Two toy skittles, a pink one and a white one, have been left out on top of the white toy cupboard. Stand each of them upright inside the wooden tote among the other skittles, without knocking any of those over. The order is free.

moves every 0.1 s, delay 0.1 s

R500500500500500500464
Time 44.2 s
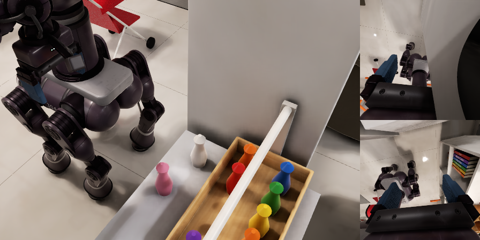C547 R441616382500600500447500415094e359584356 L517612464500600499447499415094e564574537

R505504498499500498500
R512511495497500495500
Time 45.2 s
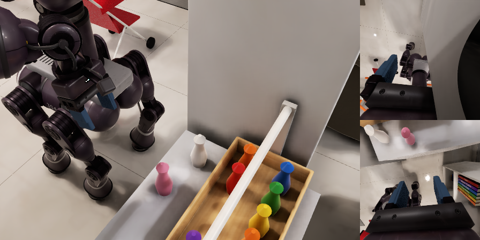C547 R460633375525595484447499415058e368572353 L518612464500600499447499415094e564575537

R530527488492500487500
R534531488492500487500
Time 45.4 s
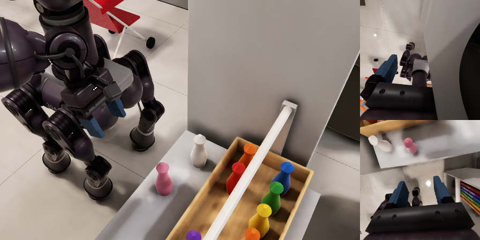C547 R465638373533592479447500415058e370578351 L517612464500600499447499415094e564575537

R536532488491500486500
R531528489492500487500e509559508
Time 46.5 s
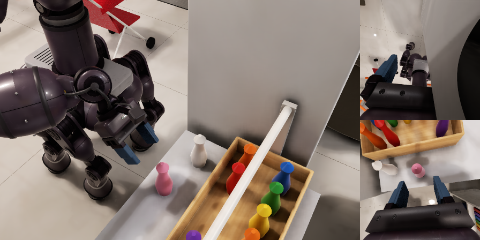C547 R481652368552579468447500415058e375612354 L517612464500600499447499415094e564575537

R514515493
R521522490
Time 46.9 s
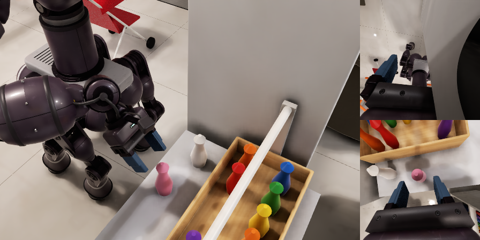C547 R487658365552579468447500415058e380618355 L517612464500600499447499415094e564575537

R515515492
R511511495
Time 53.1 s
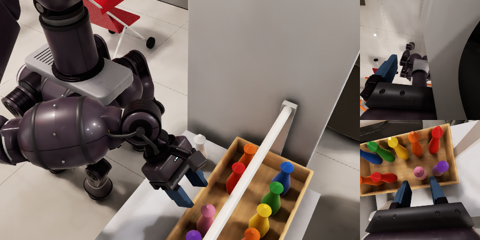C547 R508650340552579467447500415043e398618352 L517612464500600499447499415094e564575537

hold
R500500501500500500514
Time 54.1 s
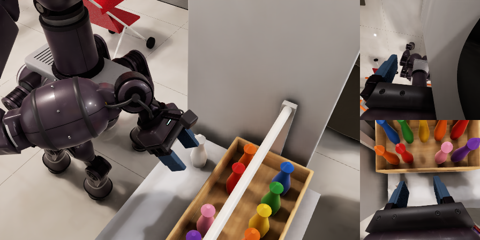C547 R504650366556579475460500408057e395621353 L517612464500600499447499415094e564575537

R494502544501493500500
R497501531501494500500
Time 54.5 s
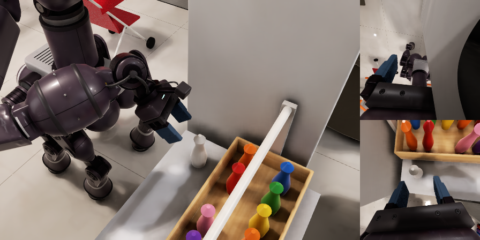C547 R501651384559579482470500405057e397626355 L517612464500600499447499415094e564575537

R500500501
hold
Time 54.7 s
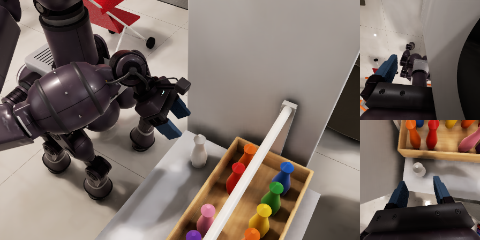C547 R501651386559579482471500404057e397626355 L517612464500600499447499415094e564575537

hold
R504504498
R510510497
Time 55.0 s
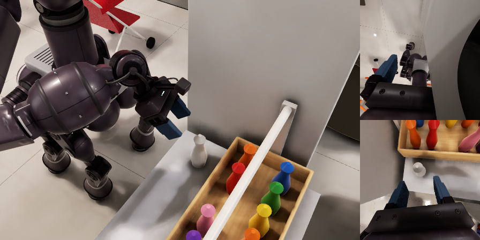C547 R501651386559579482471500404057e397626355 L517612464500600499447499415094e564575537

R518518496
R524523495
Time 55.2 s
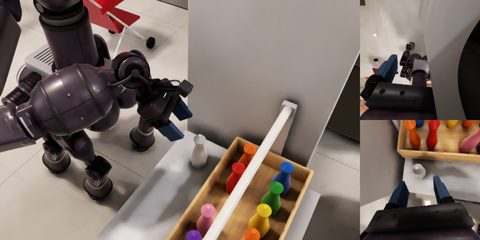C547 R503653385559579482471500404057e398627356 L517612464500600499447499415094e564575537

R525523494499500500500
R522520494499500500484
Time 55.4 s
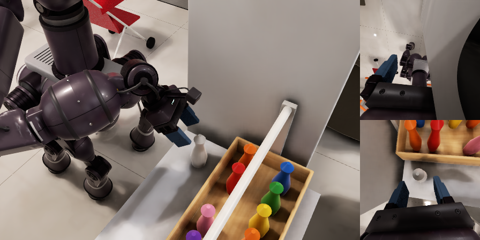C547 R508658384559579482471500404057e402631358 L517612464500600499447499415094e564575537

R516515496
R511511497
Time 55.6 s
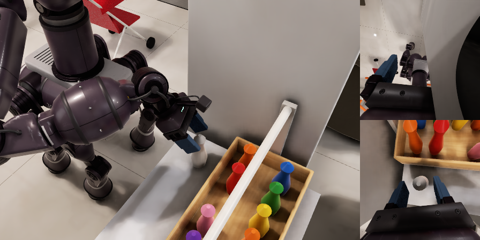C547 R513662383559579482471500404057e405633359 L517612464500600499447499415094e564575537

R506506498
hold
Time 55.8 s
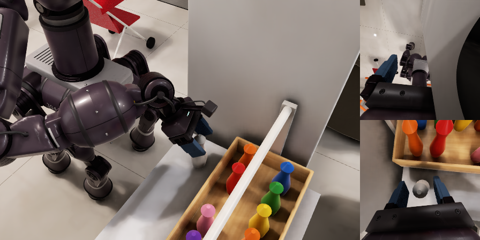C547 R515664382559579482471500404057e407635360 L517612464500600499447499415094e564575537

hold
R499500501500500500483
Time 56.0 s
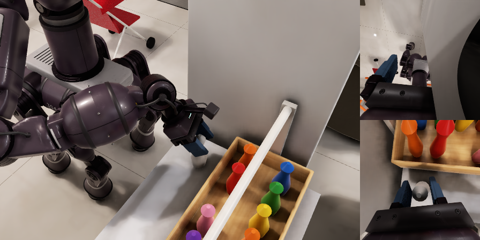C547 R516665382559579482471500404041e408635360 L517612464500600499447499415094e564575537

hold
R500500500
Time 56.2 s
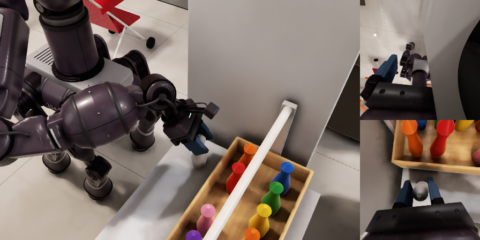C547 R516665382559579482471500404029e408635360 L517612464500600499447499415094e564575537

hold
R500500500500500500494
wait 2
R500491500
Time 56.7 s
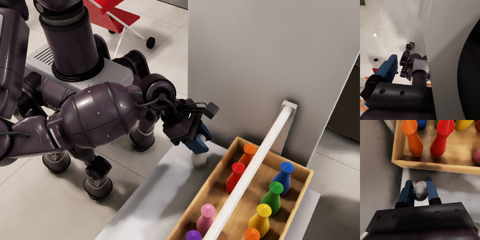C547 R516665382559579482471500404028e407635360 L517612464500600499447499415094e564575537

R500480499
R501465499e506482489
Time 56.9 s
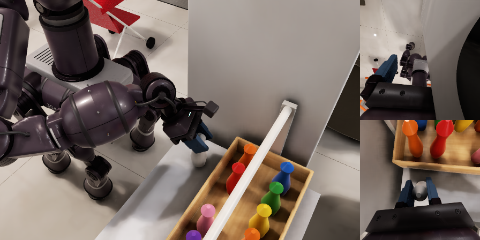C547 R516663382559579482471500404028e408635360 L517612464500600499447499415094e564575537

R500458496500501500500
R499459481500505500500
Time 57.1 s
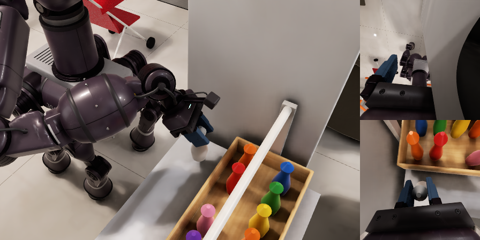C547 R516655382559578482471499404030e409632358 L517612464500600499447499415094e564575537

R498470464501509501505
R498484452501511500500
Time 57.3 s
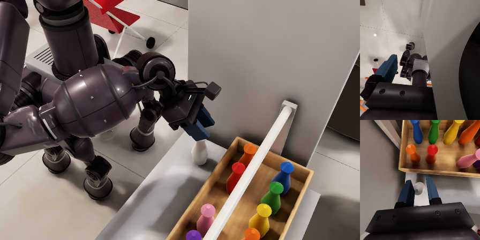C547 R515647377558579479467500406026e409627356 L517612464500600499447499415094e564575537

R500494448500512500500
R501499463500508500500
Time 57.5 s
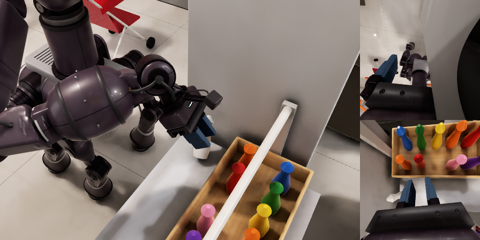C547 R515644367556579475459500409025e408623354 L517612464500600499447499415094e564575537

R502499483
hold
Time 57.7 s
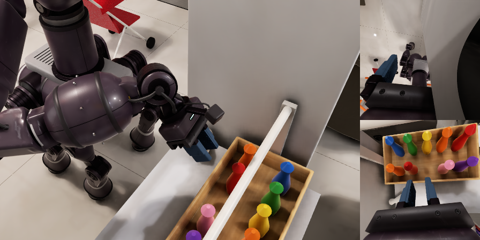C547 R516644360555579473455500411025e407622353 L517612464500600499447499415094e564575537

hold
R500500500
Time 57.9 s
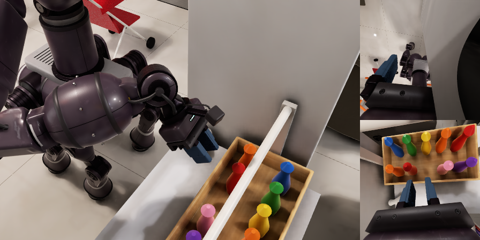C547 R516644360555579472455500411025e407622353 L517612464500600499447499415094e564575537

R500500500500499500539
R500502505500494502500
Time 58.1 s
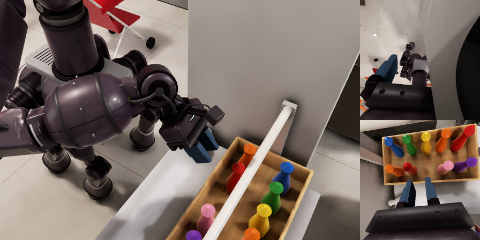C547 R516644360555579472455500411025e407622353 L517612464500600499447499415094e564575537

R500504511499488503500
R500505514499483504500
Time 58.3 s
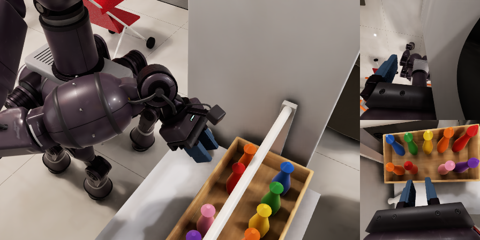C547 R516645361555580475460499409026e407622353 L517612464500600499447499415094e564575537

R499505515499482505500
R499505514499482505500
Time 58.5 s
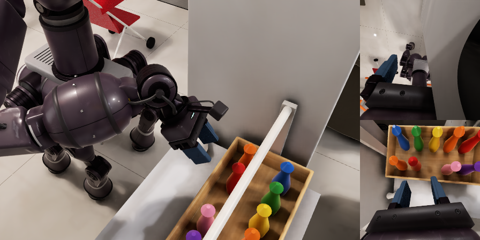C547 R516646364555581482472497404054e407621353 L517612464500600499447499415094e564575537

R499506514498482505500
R499507514498482505500
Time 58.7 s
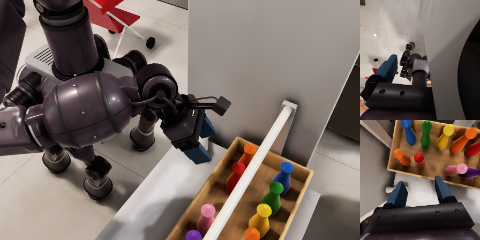C547 R516647367554583487484495401064e407619352 L517612464500600499447499415094e564575537

R500507514499482504500
R499507514499482504500
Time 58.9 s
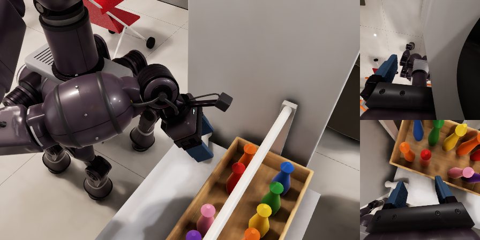C547 R515648370553585493497493400064e407618352 L517612464500600499447499415094e564575537

R499507514499482505500
R499508513499482505500
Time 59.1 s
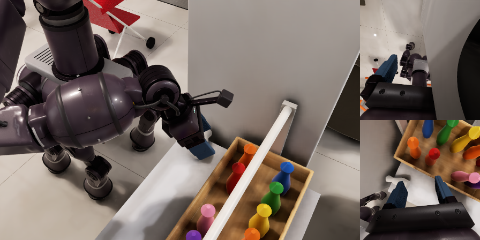C547 R515650373551586499511493401064e408618351 L517612464500600499447499415094e564575537

R499509513499482505500
R498509512499482505500
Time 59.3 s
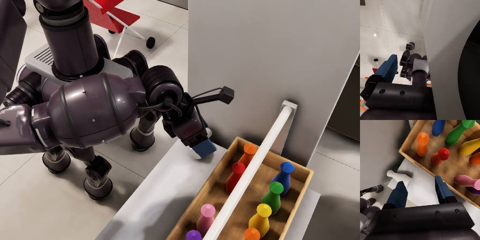C547 R515651376547588505524493403064e409617351 L517612464500600499447499415094e564575537

R498509513499482505500
R499509512499482504500
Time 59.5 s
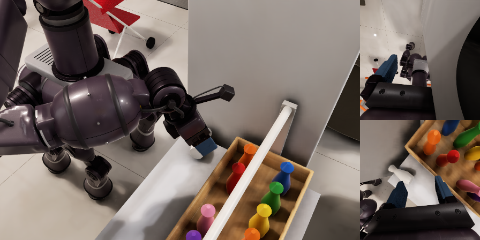C547 R514653378543590510537493407064e411617351 L517612464500600499447499415094e564575537

R499509512498482504500
R498510511498482505500
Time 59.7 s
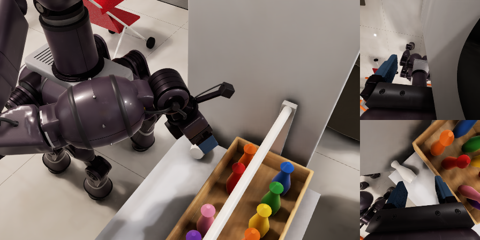C547 R514655381539591514549493413064e412617351 L517612464500600499447499415094e564575537

R498510511499482505500
R498510510499483505500
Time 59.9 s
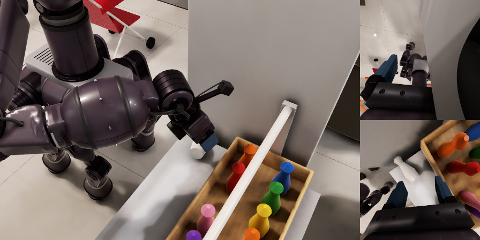C547 R514657383534592518560494420064e414617352 L517612464500600499447499415094e564575537

R498511510499483505500
R498512509499482505500
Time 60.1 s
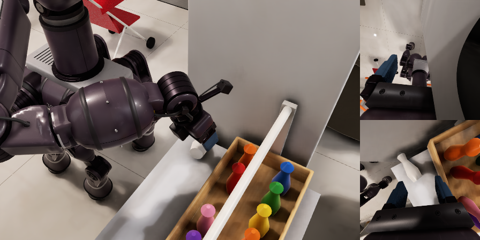C547 R513660385528594521569495428064e416617352 L517612464500600499447499415094e564575537

R498512508498482505500
R498512508498482504500
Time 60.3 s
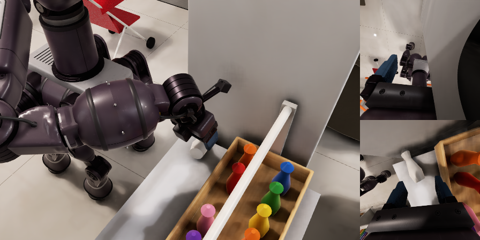C547 R513662387522595523578497438064e419618352 L517612464500600499447499415094e564575537

R498511507499483504500
R499507504499489503500
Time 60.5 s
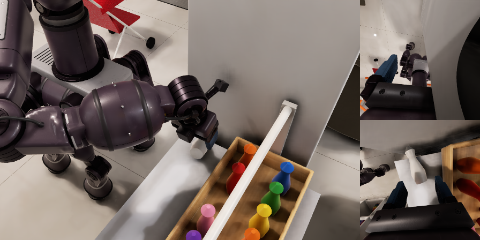C547 R513664389516596524586498449064e421619353 L517612464500600499447499415094e564575537

hold
hold
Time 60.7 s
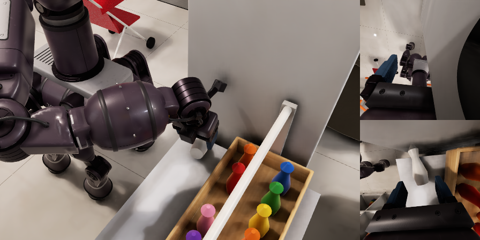C547 R512666389513596525589500455064e423619354 L517612464500600499447499415094e564575537

hold
R501506503
R502513506499499501500
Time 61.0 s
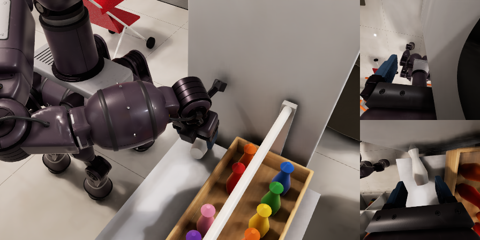C547 R512666389513596524589500455064e423619354 L517612464500600499447499415094e564575537

R503522508498498502500
R504525507497497501500
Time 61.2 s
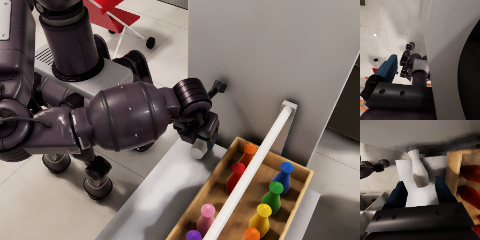C547 R513668391512596524589500455064e424620355 L517612464500600499447499415094e564575537

R503525507
R502521505500500500490
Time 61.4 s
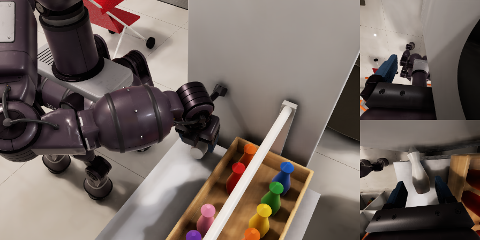C547 R514673392510597522590500457064e426623356 L517612464500600499447499415094e564575537

R501516503500500500500
R500512501
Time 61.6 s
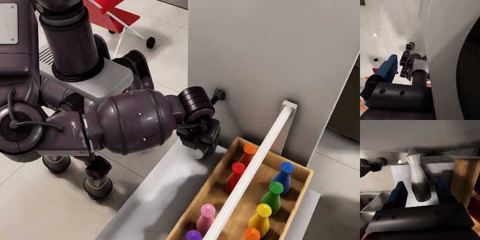C547 R514678393510597522590500457064e427625357 L517612464500600499447499415094e564575537

R500506500
hold
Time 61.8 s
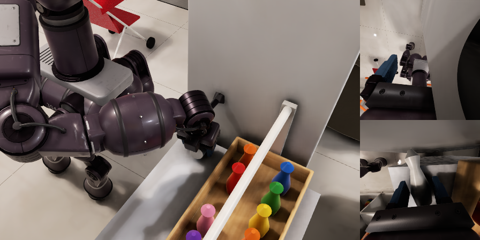C547 R514681394510597522591500457054e427626358 L517612464500600499447499415094e564575537

hold
R500500500500500500484
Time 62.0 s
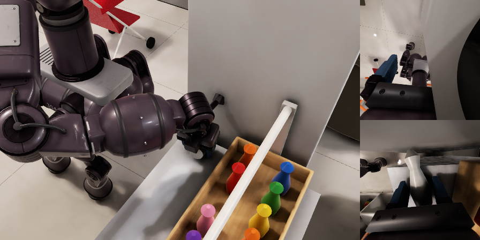C547 R514681394510597522591500458054e427627358 L517612464500600499447499415094e564575537

hold
hold
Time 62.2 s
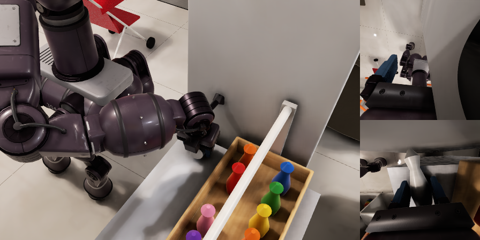C547 R514681394510597522591500457043e427626358 L517612464500600499447499415094e564575537

hold
R500500500500500500494
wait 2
R499492497501502499500e497493496
R496485492502505499500
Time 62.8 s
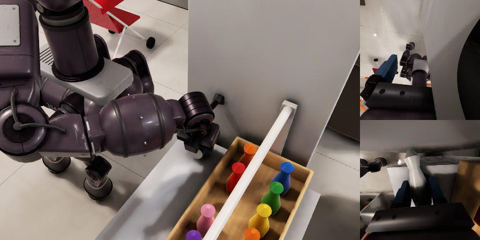C547 R514681394510597522591500458042e427626358 L517612464500600499447499415094e564575537

R491486481504508498500
R484495473506510497500
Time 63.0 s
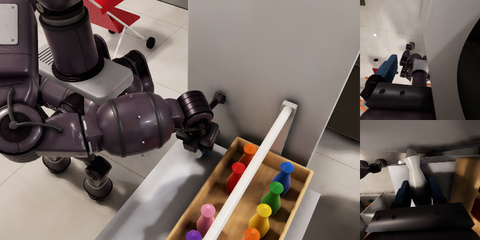C547 R514678392512597523589500455042e425624357 L518612464500600499447499415094e564574537

R482500467506511496500
R482501468505511496500
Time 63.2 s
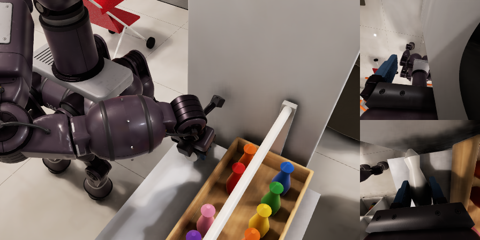C547 R511677387515595526586500448042e420623355 L517612464500600499447499415094e564575537

R485503473503508498500
R488507479502504499500
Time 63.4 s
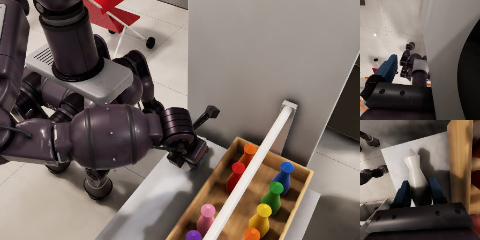C547 R507677380520594528581500442042e413622353 L518612464500600499447499415094e564575537

R494509488
R497509494
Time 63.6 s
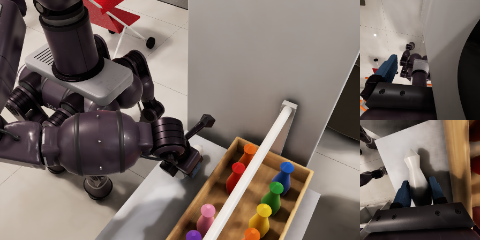C547 R505678375522593529579500439042e409621353 L517612464500600499447499415094e564574537

hold
R500502500
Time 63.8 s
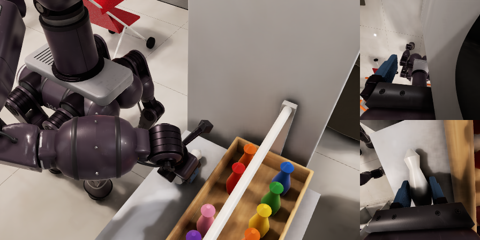C547 R504680374522593529579500439042e408622353 L517612464500600499447499415094e564575537

hold
hold
